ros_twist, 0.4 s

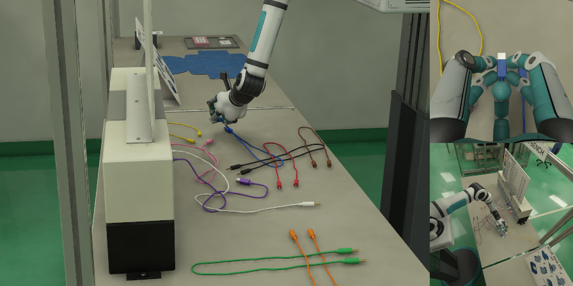R 609 48 58, 26 -71 -66, -74 29 -61, 24, tips 0 -25 147, 23 -8 147, 10 9 144, 13 -17 93, -11 -6 144. Base. Camera 871 2024 716, -12 -93 -35, -99 12 0

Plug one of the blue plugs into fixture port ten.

twist: {linear: {x: 0.000, y: 0.000, z: 0.006}, angular: {x: 0.00, y: 0.00, z: 0.00}}
gripper: {position: 0.009}
thumb: {thumb_x: 0.000, thumb_y: 0.000, thumb_z: 0.000}
index: {index_x: 0.000, index_y: 0.000, index_z: 0.000}
middle: {middle_x: 0.000, middle_y: 0.000, middle_z: 0.000}
ring: {ring_x: 0.000, ring_y: 0.000, ring_z: 0.000}
little: {little_x: 0.000, little_y: 0.000, little_z: 0.000}
cmd_vel: {linear: {x: 0.000, y: 0.000}, angular: {z: 0.000}}
